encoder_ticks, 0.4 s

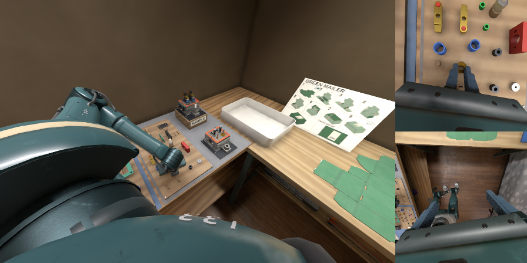R joints -13 132 40 98 -46 102 -148, 367 -310 493, 0 0 -100, 0 -100 0, 110. L joints 74 71 -123 129 -147 79 143, 292 368 23, 18 40 -90, 91 -42 0, 15. Torso joints 475. Base. Head 38 42. Camera 95 52 579, 58 46 -67, 62 -79 0
1900,3544,2501,3160,1524,3206,367,110,2891,2854,645,3518,377,2945,3676,15,475,0,0,2048,2481,2527

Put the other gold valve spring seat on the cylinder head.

1899,3545,2501,3158,1524,3207,366,110,2946,2828,705,3472,516,2934,3606,11,474,0,0,2048,2479,2526
